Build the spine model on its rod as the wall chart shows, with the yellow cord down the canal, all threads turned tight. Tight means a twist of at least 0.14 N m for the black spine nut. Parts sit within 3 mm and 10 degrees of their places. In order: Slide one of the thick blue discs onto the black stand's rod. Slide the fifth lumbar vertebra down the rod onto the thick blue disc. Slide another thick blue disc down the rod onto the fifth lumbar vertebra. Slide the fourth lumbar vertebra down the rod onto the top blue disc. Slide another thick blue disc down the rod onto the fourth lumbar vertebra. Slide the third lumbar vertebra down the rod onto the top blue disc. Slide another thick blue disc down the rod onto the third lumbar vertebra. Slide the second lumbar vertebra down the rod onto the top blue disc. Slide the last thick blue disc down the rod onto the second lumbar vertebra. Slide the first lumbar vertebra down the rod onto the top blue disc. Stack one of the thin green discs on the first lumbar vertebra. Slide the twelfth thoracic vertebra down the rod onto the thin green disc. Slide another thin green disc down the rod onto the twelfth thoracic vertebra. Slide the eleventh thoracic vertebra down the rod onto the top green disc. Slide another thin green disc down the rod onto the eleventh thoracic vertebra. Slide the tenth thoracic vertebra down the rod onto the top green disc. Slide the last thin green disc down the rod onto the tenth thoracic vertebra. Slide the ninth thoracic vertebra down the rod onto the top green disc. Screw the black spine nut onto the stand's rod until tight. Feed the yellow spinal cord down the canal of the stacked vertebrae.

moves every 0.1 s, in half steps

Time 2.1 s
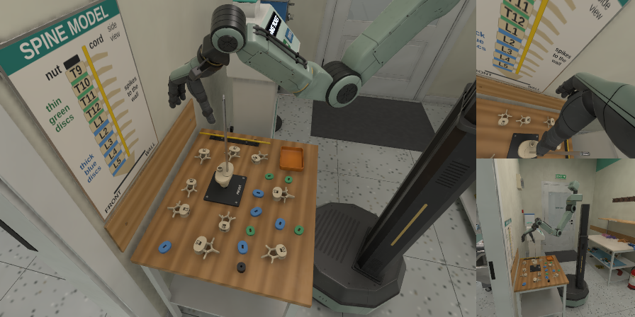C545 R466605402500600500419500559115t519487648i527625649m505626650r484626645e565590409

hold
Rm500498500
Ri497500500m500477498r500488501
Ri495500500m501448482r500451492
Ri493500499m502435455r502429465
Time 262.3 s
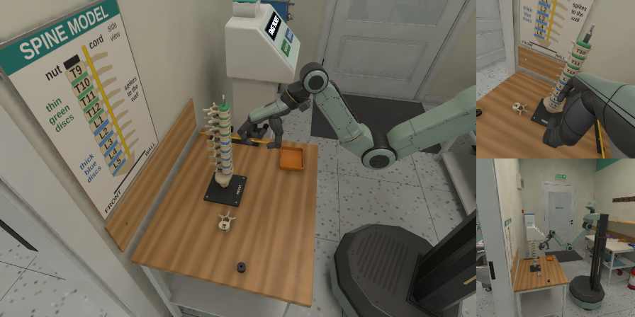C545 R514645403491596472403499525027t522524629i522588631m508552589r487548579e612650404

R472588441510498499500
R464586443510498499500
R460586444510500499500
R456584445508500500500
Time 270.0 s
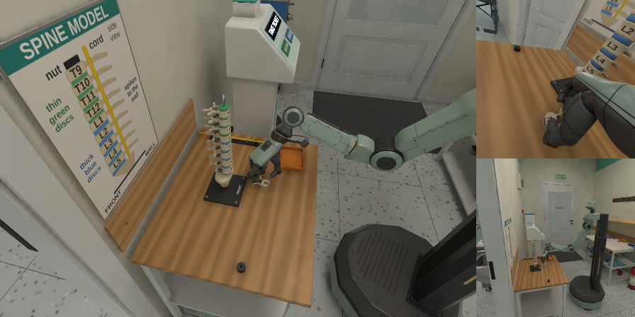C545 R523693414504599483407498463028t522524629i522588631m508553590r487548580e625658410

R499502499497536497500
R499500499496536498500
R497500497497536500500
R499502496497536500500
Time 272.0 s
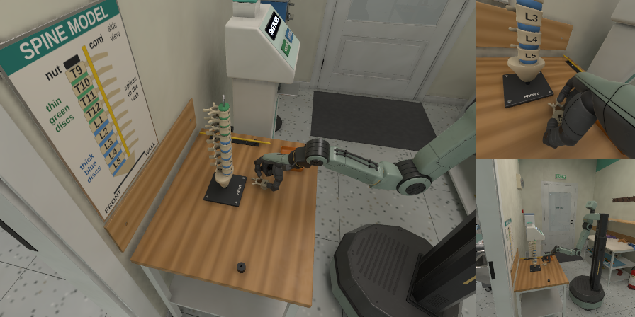C545 R522693411468593483451499587028t522524629i522588631m508553590r487548580e641668393

R503500494497536506500
R502500496500536506500
R504500496500536506500
R506500494498536507500
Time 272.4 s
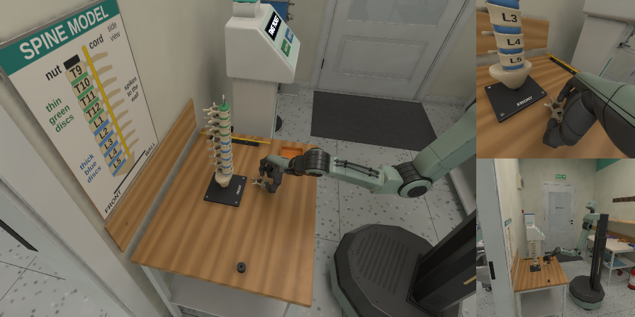C545 R523694411459591492477498597028t522524629i522588631m508553590r487548580e639667390

R504498496498536507500
R504500496500536506500
R504500493501536507500
R504500493501536507500
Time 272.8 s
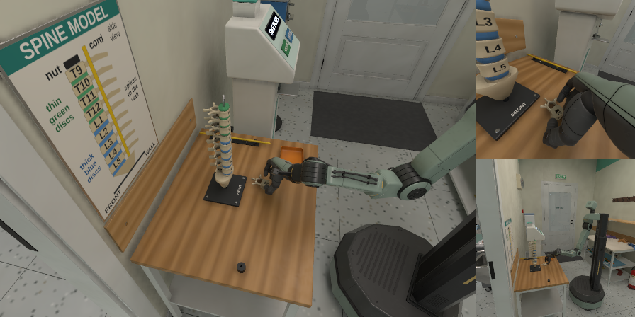C545 R524693410453588504506498600028t522524629i522588631m508553590r487548580e636665386

R506500494501536507500
R506500494503536506500
R504500493504536507500
R506500494504536507500
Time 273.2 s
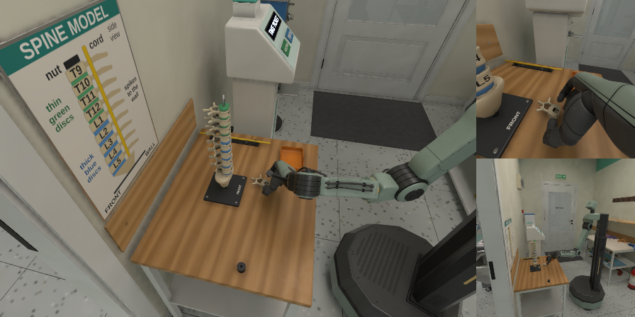C545 R525693409451585520534498594028t522524629i522588631m508553590r487548580e629662382

R507500493504534507500
R506498494503532506500
R504500496503526503500
R503500497503518503500
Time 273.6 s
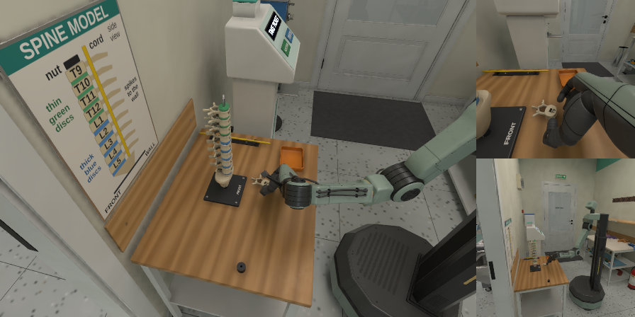C545 R526693409453582534555497583028t522524629i522588631m508553590r487548580e623657379

R501500499501508501500
hold
hold
R494512517
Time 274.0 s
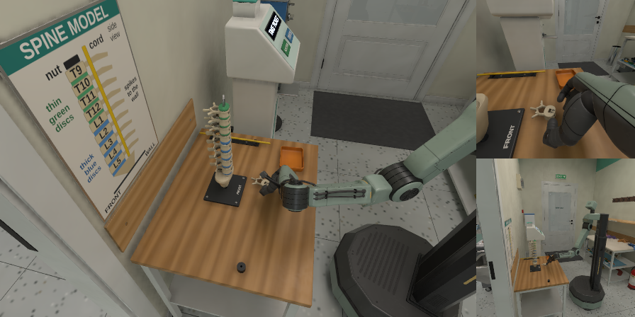C545 R526693409454581536558497581028t522524629i522588631m508553590r487548580e621657379

R489524532500502500500
R491536534
R492542527
R497538514
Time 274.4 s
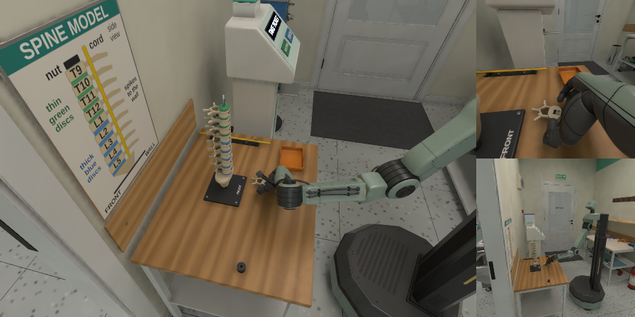C545 R524700416455581537559497581028t522524629i522588631m508553590r487548580e620656381

R500528503t500502500i500498500
R500518500t500506500i501494500
R500508500t500509500
Rt500510500i501494500
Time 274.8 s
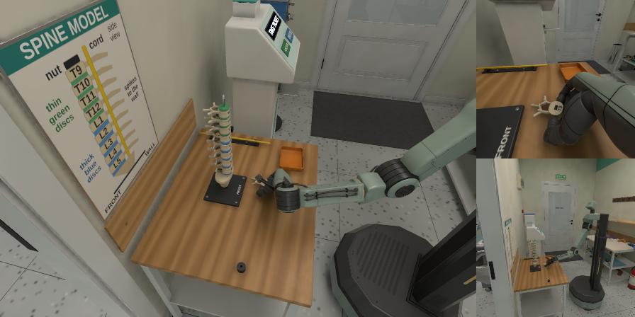C545 R524705416454581537559497581020t522529629i523583631m508553590r487548580e619656382

Rt500498500i500498500
Rt500498499i500496498m500500499r500500499
R500502500t500501498i501493497m500500496r500500497
Rt500506498i501493497r500500496
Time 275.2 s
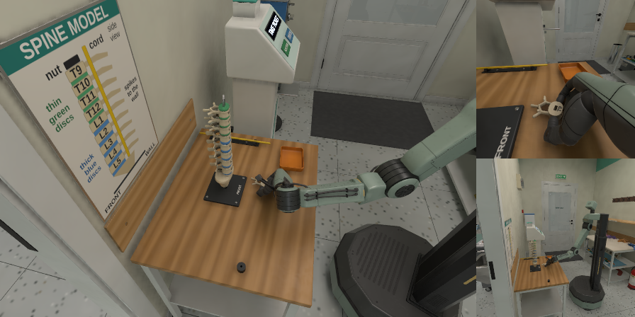C545 R524705416454581536559497581020t522528629i523581630m508553588r487548579e619656382

Rm500500496
Rt501507498i501493498m500500496r500500496
Rm500500496
R500498500i501492498m500500496r500500497
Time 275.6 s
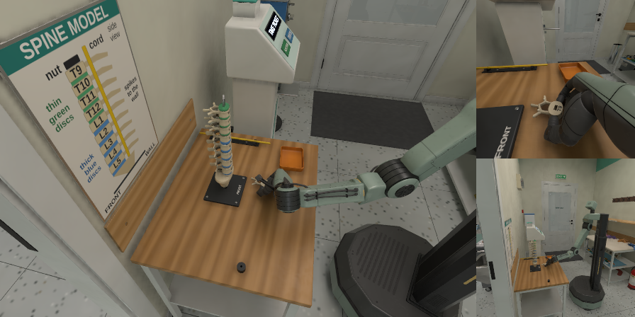C545 R524705416454581536559497581018t523530629i523581630m508553583r487549574e619656382

R501488501m500500496r500501497
R501476501
R500458500m500500497r500501497
R499440501t500507497m500501497r500501497
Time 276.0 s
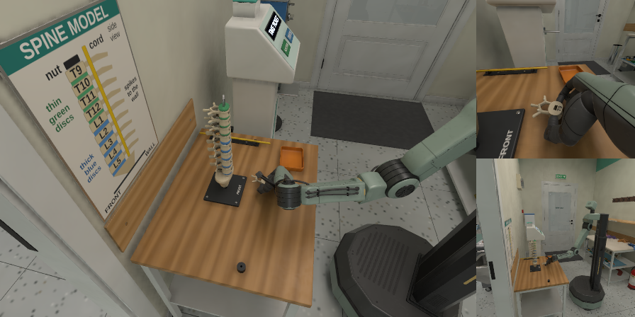C545 R524700416454581536559497581018t523530629i523581630m508553579r487550571e620656382

R496420504
R490408510501496501500
R486402514503494503500m500500499r499502499
R483402517503494503500
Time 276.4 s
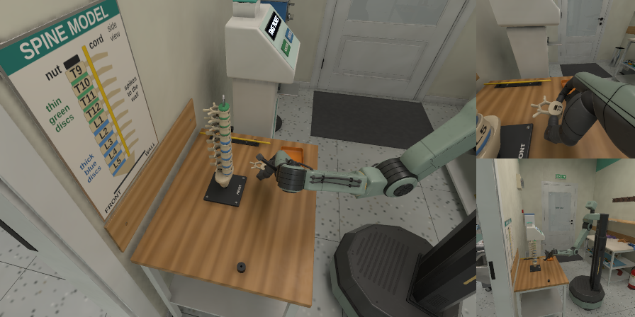C545 R522680418452581535557497582018t522530629i523581631m508554576r487551568e618655382

R480402519504492504500
R478402518504492504500
R478402518504492504500
R478402518504492504500
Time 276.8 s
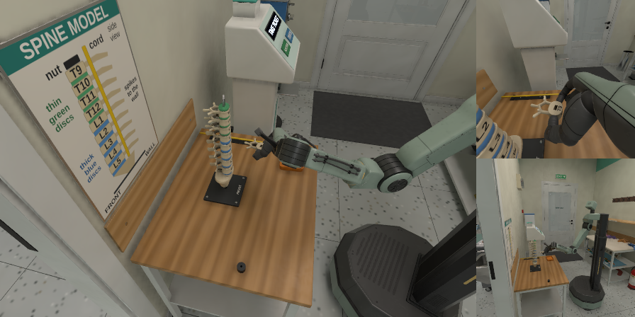C545 R517657422448578534551497586018t522530629i523581631m508554576r486552568e613650383

R478402518503490506500
R478402518503490506500
R477402516503490503500
R476402515503490503500
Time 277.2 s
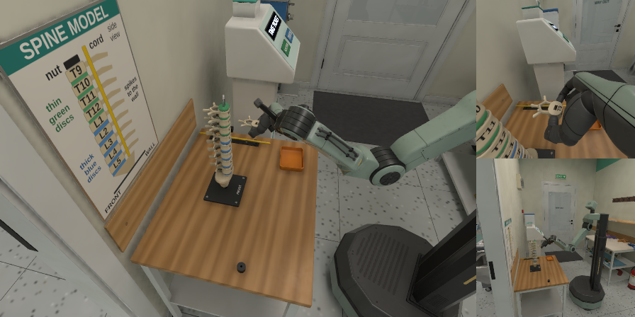C545 R512635425443576531545497589018t522530629i523581631m508554576r486552568e605643385

R476402512501490504500
R474402508501488504500
R470402501501488504500
R466406494501488501500
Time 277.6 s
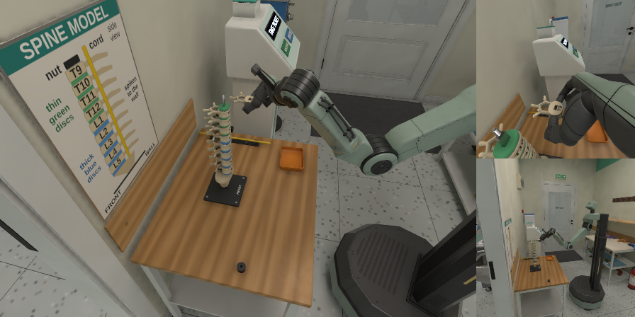C545 R506613427439575527537497593018t522530629i523581631m508554576r486552568e596632386

R458412482499486499500
R453422468496486496500
R447446454496488493500
R445468445497490491500
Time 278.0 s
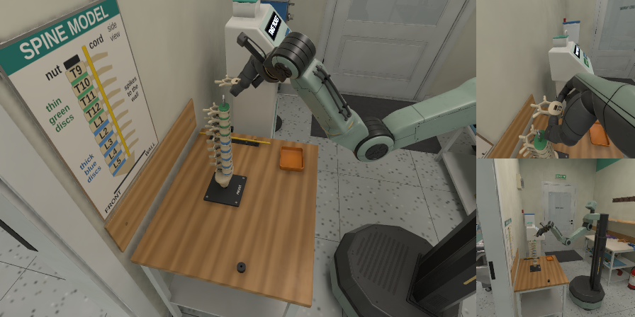C545 R495597420440578519528498596018t522530629i523581631m508554576r486552568e586616383

R453486454496492493500
R468496467497494494500
R485500484
R496500496
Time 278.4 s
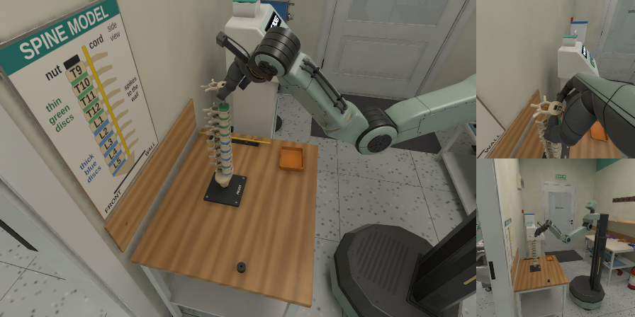C545 R488595412443581516524498597018t522530629i523581631m508554576r486552568e583607380

R500500500499500501500
hold
hold
R500508503
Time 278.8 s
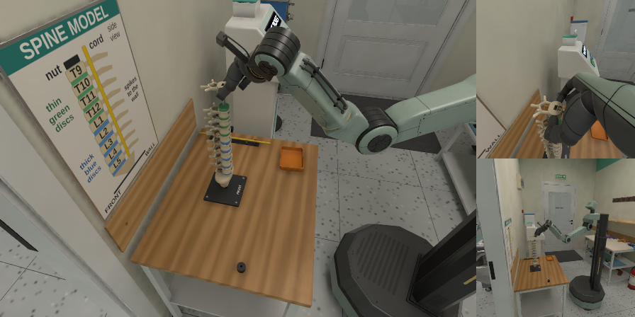C545 R488595412443581515524498597018t522530629i523581631m508554576r486552568e583607380

R499516501500498500500
R499518501
R500514500
hold
